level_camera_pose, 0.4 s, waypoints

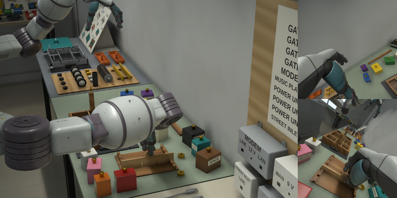R -15 778 1353, -2 99 10, -27 -10 96, 10, tips 21 43 154, 34 73 154, 9 73 155. L -208 476 1914, 0 100 0, -95 0 -32, 119, tips 22 14 152, 34 -129 154, 9 -130 154. Base. Camera 1708, -1 40 92, 100 2 0
R496695588498599510473490596010t500500500i500500500m500500500 L448619729500600500405500468119t500500500i500500500m500500500 B500500500

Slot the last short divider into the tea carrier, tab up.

R496699589498600509473490596010m500499500 Li499500500
